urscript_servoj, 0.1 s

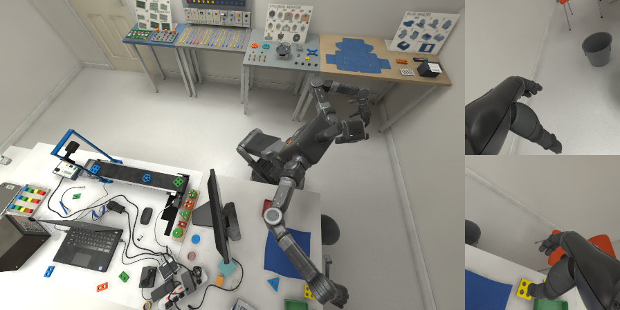R joints -26 102 71 61 108 -86 -35, 511 -601 186, -1 0 -100, 94 35 -1, 64, tips 15 7 124, 24 86 125, 6 87 125, -10 40 66, -21 39 60. L joints 105 140 -74 127 123 -68 -39, 247 471 74, 1 0 -100, -91 42 0, 96, tips 15 12 123, 21 -106 124, 4 -106 125, -13 -107 122, -28 -104 102. Torso joints 86. Base. Camera 120 -747 1163, -33 34 -88, 76 65 -3
servoj([-0.4498, 1.7732, 1.2347, 1.0718, 1.8827, -1.5074, -0.6140]) # right
rq_move(84) # right
set_thumb([0.015, 0.007, 0.124]) # right
set_index([0.024, 0.086, 0.125]) # right
set_middle([0.006, 0.087, 0.125]) # right
set_ring([-0.010, 0.040, 0.066]) # right
set_little([-0.021, 0.039, 0.060]) # right
servoj([1.8349, 2.4357, -1.2965, 2.2133, 2.1489, -1.1936, -0.6872]) # left
rq_move(0) # left
set_thumb([0.015, 0.012, 0.123]) # left
set_index([0.021, -0.106, 0.124]) # left
set_middle([0.004, -0.106, 0.125]) # left
set_ring([-0.013, -0.107, 0.122]) # left
set_little([-0.028, -0.104, 0.102]) # left
set_torso([0.086])
set_base([0.000, 0.000, 0.0000])

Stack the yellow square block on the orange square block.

servoj([-0.5370, 1.7417, 1.1858, 1.0209, 1.9562, -1.4170, -0.7621]) # right
rq_move(83) # right
set_index([0.024, 0.087, 0.125]) # right
set_ring([-0.010, 0.040, 0.065]) # right
set_base([0.000, 0.000, -0.0001])
